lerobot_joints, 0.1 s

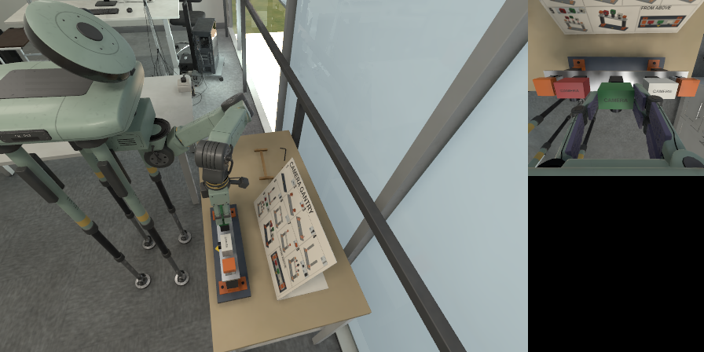R joints -5 116 66 104 58 104 -112, 465 -340 270, 0 0 -100, 6 -100 0, 53. Torso joints 620. Base. Camera 510 -777 939, 12 64 -76, 99 -14 4
{"j1.pos": -5.2, "j2.pos": 116.2, "j3.pos": 66.4, "j4.pos": 103.8, "j5.pos": 58.0, "j6.pos": 104.2, "j7.pos": -111.9, "grip.pos": 44, "t1.pos": 620.1, "forward.pos": 0.0, "left.pos": 0.0, "turn_left.pos": 0.0}

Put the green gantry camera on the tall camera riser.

{"j1.pos": -5.3, "j2.pos": 115.9, "j3.pos": 66.7, "j4.pos": 104.3, "j5.pos": 58.2, "j6.pos": 103.9, "j7.pos": -112.0, "grip.pos": 36, "t1.pos": 620.2, "forward.pos": 0.0, "left.pos": 0.0, "turn_left.pos": 0.0}
